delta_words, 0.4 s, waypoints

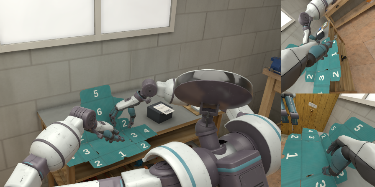R -54 880 1380, -9 99 -11, -100 -9 2, 60, tips 22 17 153, 30 98 155, 6 98 154. L -131 846 1126, -8 99 11, -58 4 -81, 0, tips 83 -118 98, 33 -101 130, 7 -105 137. Base. Camera 1784, 2 45 89, 100 -5 0

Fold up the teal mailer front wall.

R left 49 down 15 near 29 tipaway 5 ccw 24 tipright 1 open 1t499499500m500500500 L right 29 down 82 near 6 tipaway 14 cw 8 tipleft 13t500500500i500500500m500500500 B500500500
